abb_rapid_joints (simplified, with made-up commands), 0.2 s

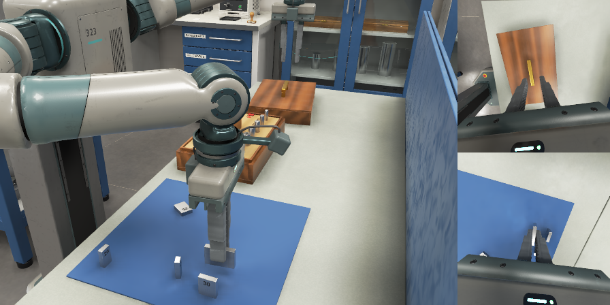R joints 96 60 -95 97 -87 89 32, 603 -421 55, 0 0 -100, 9 -100 0, 8. L joints 111 65 -97 109 -77 98 -39, 531 402 164, 0 0 -100, 99 11 0, 32. Torso joints 642. Base. Camera 788 -891 484, -30 84 -45, 94 34 0
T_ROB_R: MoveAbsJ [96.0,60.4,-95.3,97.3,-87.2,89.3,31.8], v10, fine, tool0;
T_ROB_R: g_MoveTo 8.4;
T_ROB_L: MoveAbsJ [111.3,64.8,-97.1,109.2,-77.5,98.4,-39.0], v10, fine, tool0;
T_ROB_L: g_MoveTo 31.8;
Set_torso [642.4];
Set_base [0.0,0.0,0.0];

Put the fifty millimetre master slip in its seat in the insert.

T_ROB_R: MoveAbsJ [98.3,59.4,-93.6,103.1,-85.2,92.3,29.6], v300, fine, tool0;
T_ROB_R: g_MoveTo 0.3;
